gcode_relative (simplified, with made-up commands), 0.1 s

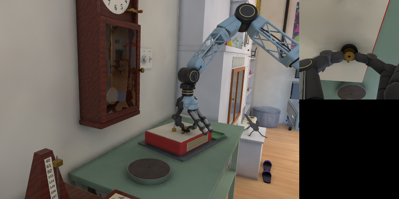R 649 202 849, -1 0 -100, -97 25 1, 22, tips 0 -24 158, 30 124 157, 0 22 160, -30 125 157. Camera 333 1314 1220, 42 -89 -19, -90 -43 2

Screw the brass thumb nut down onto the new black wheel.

G91 G1 X0.0 Y0.0 Z0.0 A0.0 B0.0 C0.0 S4.3
M100 (thumb) 0.0 4.3 -2.3
M100 (index) 0.0 -2.0 1.5
M100 (middle) 0.0 -7.0 -3.6
M100 (ring) 0.0 -2.1 1.6
